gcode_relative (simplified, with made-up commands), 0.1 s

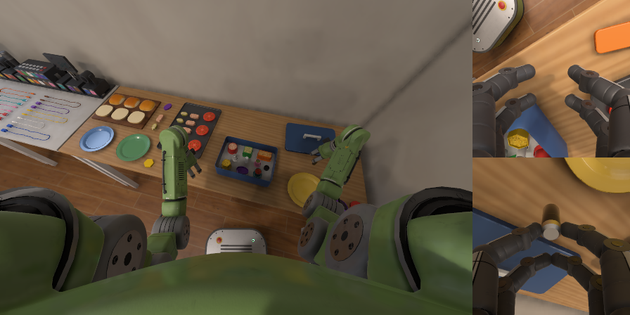R 515 -422 100, 23 8 -97, -37 93 -1, 17, tips 19 -16 146, 18 17 146, -18 6 143, -18 -7 143. L 429 217 123, 0 0 -100, 72 69 0, 34, tips 19 25 147, 18 -25 146, -18 -25 147, -18 25 146. Base. Head 0 60. Camera 99 -1 820, 49 0 -87, 0 -100 0

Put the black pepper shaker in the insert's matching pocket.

T1 G91 G1 X-2.4 Y21.1 Z6.8 A-0.2 B0.0 C3.4 S2.1
T2 G91 G1 X0.0 Y0.0 Z0.0 A0.0 B0.0 C0.0 S34.2
